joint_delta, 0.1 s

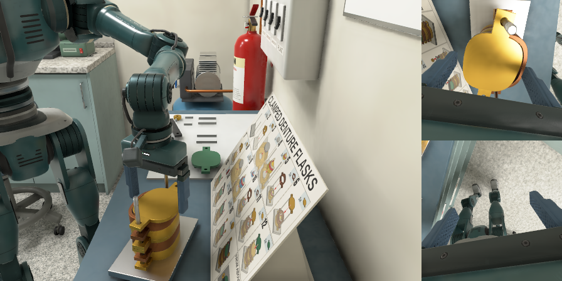R joints 119 47 -94 114 -65 98 -112, 378 -176 1225, 0 0 -100, 0 -100 0, 110. L joints 71 18 -74 64 -110 91 -23, 569 114 973, 0 0 -100, -91 -41 0, 100. Torso joints 502. Base. Camera 1038 -150 1347, -69 58 -43, 65 76 0

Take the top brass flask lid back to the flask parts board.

L496500498498498494499500 B500500500
